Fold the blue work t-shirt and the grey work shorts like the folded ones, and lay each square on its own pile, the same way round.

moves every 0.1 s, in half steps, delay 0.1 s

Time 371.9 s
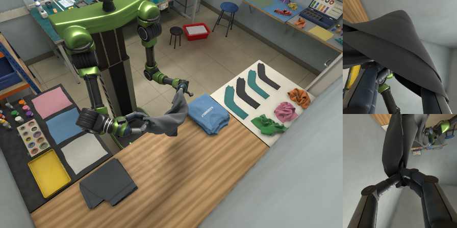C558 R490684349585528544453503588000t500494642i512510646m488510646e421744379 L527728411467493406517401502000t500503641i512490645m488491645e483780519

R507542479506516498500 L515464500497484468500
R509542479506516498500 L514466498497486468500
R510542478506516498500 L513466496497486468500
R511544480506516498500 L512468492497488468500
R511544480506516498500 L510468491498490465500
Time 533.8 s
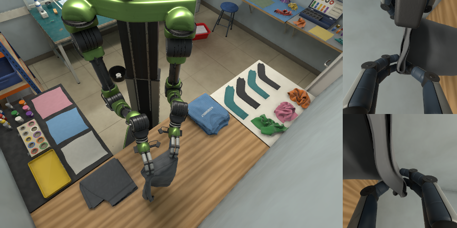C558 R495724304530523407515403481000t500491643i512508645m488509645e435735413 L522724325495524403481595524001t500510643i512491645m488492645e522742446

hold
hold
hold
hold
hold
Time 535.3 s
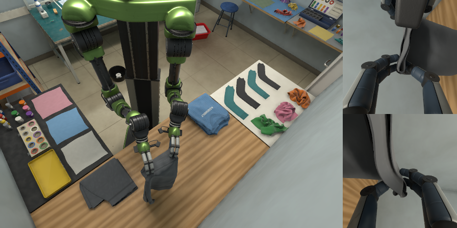C558 R495723305530523407515403481000t500491643i512508645m488509645e435735414 L522723325495524403481595524001t500510643i512491645m488492645e522742446

hold
hold
hold
hold
hold
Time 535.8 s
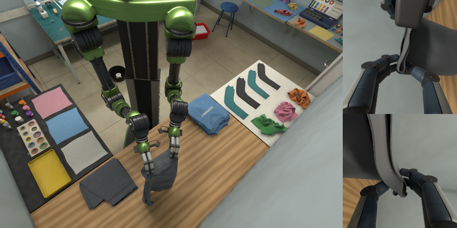C558 R495723305530523407515403481000t500491643i512508645m488509645e435735414 L522723325495524403481595524001t500510643i512491645m488492645e522742446

hold
hold
hold
hold
hold
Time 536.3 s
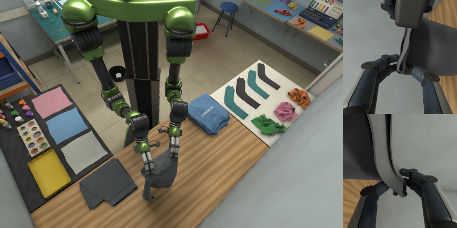C558 R495723305530523407515403481000t500491643i512508645m488509645e435735414 L522723325495524403481595524001t500510643i512491645m488492645e522742446

hold
hold
hold
hold
hold
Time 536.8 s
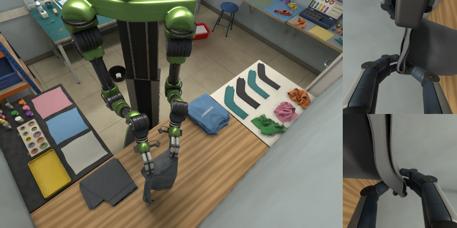C558 R495723305530523407515403481000t500491643i512508645m488509645e435735414 L522723325495524403481595524001t500510643i512491645m488492645e522742446

hold
hold
hold
hold
hold
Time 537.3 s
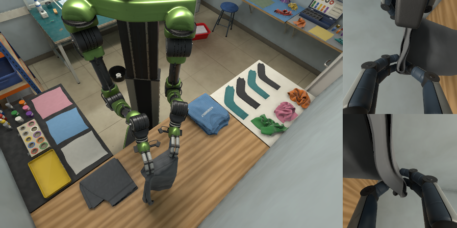C558 R495723305530523407515403481000t500491643i512508645m488509645e435735414 L522723325495524403481595524001t500510643i512491645m488492645e522742446

hold
hold
hold
hold
hold
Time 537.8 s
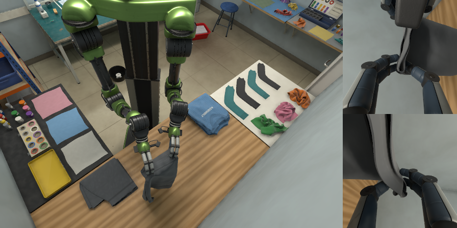C558 R495723305530523407515403481000t500491643i512508645m488509645e435735414 L522723325495524403481595524001t500510643i512491645m488492645e522742446

hold
hold
hold
hold
hold
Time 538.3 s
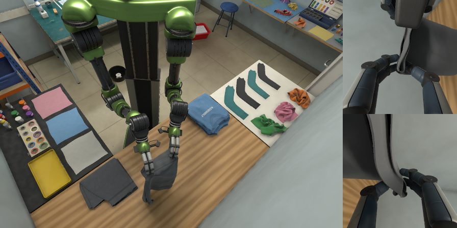C558 R495723305530523407515403481000t500491643i512508645m488509645e435735414 L522723325495524403481595524001t500510643i512491645m488492645e522742446

hold
hold
hold
hold
hold
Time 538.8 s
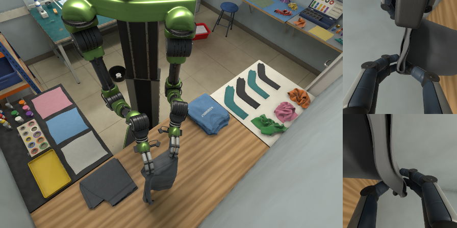C558 R495723305530523407515403481000t500491643i512508645m488509645e435735414 L522723325495524403481595524001t500510643i512491645m488492645e522742446

hold
hold
hold
hold
hold
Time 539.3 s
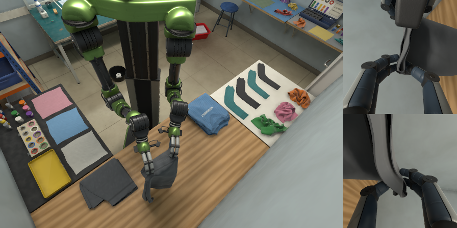C558 R495723305530523407515403481000t500491643i512508645m488509645e435735414 L522723325495524403481595524001t500510643i512491645m488492645e522742446

hold
hold
hold
hold
hold
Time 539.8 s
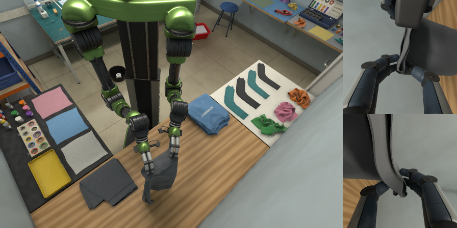C558 R495723305530523407515403481000t500491643i512508645m488509645e435735414 L522723325495524403481595524001t500510643i512491645m488492645e522742446

hold
hold
hold
hold
hold
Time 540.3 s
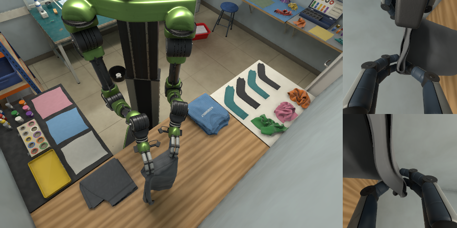C558 R495723305530523407515403481000t500491643i512508645m488509645e435735414 L522723325495524403481595524001t500510643i512491645m488492645e522742446

hold
hold
hold
hold
hold
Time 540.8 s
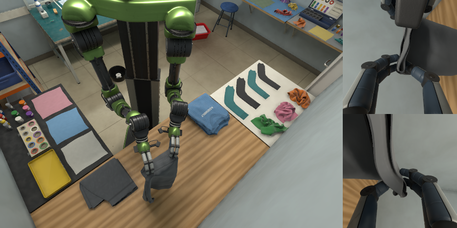C558 R495723305530523407515403481000t500491643i512508645m488509645e435735414 L522723325495524403481595524001t500510643i512491645m488492645e522742446

hold
hold
hold
hold
hold
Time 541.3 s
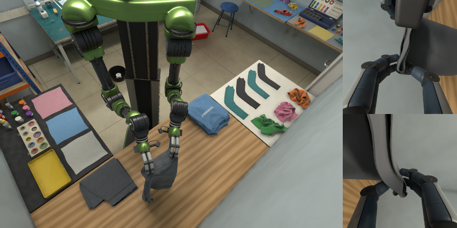C558 R495723305530523407515403481000t500491643i512508645m488509645e435735414 L522723325495524403481595524001t500510643i512491645m488492645e522742446

hold
hold
hold
hold
hold
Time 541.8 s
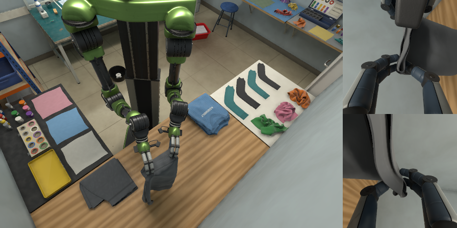C558 R495723305530523407515403481000t500491643i512508645m488509645e435735414 L522723325495524403481595524001t500510643i512491645m488492645e522742446

hold
hold
hold
hold
hold
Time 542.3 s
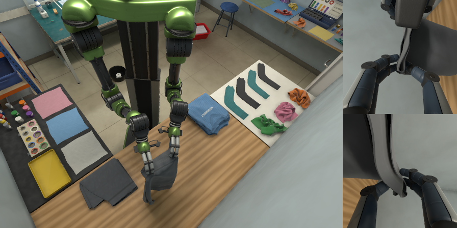C558 R495723305530523407515403481000t500491643i512508645m488509645e435735414 L522723325495524403481595524001t500510643i512491645m488492645e522742446

hold
hold
hold
hold
hold
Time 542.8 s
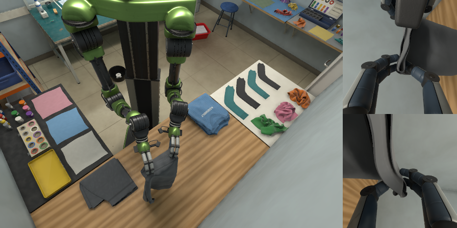C558 R495723305530523407515403481000t500491643i512508645m488509645e435735414 L522723325495524403481595524001t500510643i512491645m488492645e522742446

hold
hold
hold
hold
hold
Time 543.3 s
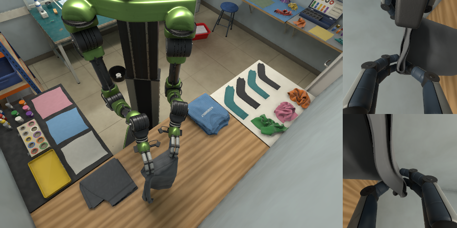C558 R495723305530523407515403481000t500491643i512508645m488509645e435735414 L522723325495524403481595524001t500510643i512491645m488492645e522742446

hold
hold
hold
hold
hold
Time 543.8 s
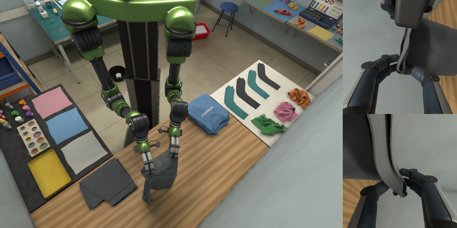C558 R495723305530523407515403481000t500491643i512508645m488509645e435735414 L522723325495524403481595524001t500510643i512491645m488492645e522742446

hold
hold
hold
hold
hold
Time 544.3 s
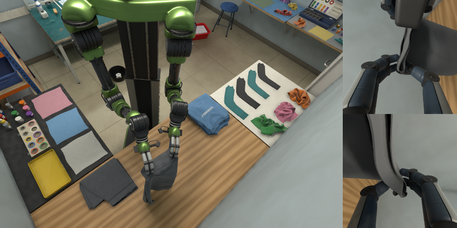C558 R495723305530523407515403481000t500491643i512508645m488509645e435735414 L522723325495524403481595524001t500510643i512491645m488492645e522742446

hold
hold
hold
hold
hold
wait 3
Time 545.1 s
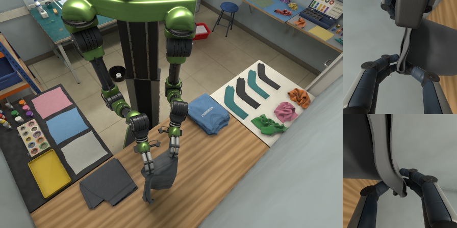C558 R495723305530523407515403481000t500491643i512508645m488509645e435735414 L522723325495524403481595524001t500510643i512491645m488492645e522742446

hold
hold
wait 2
R497498503 L497498503
R494498502 L494498502
R491496498 L491496498
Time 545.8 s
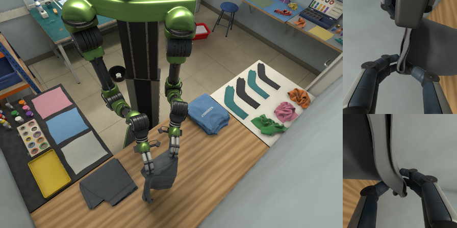C558 R495723305530523407515403481000t500491643i512508645m488509645e435735414 L522723325495524403481595524001t500510643i512491645m488492645e522742446

R488496493 L488496493
R485494490 L485494490
R480494487 L480494487501498502500
R475494484500498500500 L475494486502498501500
R472494481 L470494484
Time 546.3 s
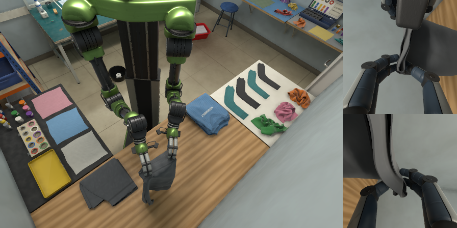C558 R492723302530523407515403481000t500491643i512508645m488509645e434735413 L519723323496524403480595524001t500510643i512491645m488492645e523742444

R467494480 L467494480502500501500
R462494477 L462492477
R457494475500498500500 L456494477503498503500
R452492472 L451492474
R449492473 L445494474503498503500
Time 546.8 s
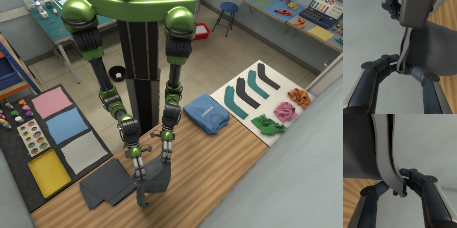C558 R485722297532523408515403481000t500491643i512508645m488509645e432735411 L511722318496526403479594526001t500510643i512491645m488492645e523743437

R445494474500498500500 L443492475503498503500
R443494475 L441494477503498503500
R443494475498498501500 L440494480503498503500
R443494477498498501500 L440496480503498503500
R441496477 L438496480505498503500
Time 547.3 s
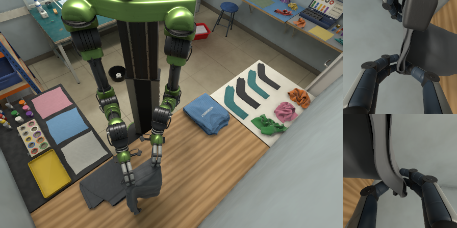C558 R474721291533523408516403482000t500491643i512508645m488509645e428734408 L499721313498528404476593528000t500510643i512491645m488492645e521742429

R440498480500496500500 L439496482505498503500
R440498480 L439496484503498503500
R441498482 L440498486503498503500
R441496484 L440498486503498503500
R440498488 L438498488505500505500
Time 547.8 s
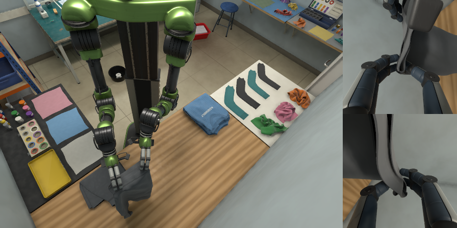C558 R461721286535523409516403482000t500491643i512508645m488509645e424734406 L486721308499531405473592530000t500510643i512491645m488492645e516741421

R439498490502500501500 L437500491505500505500
R436502495 L436500495505500505500
R437502499503500503500 L437504499505500505500
R440504509503500503500 L440504509505502505500
R443506518503500503500 L445506518506502507500
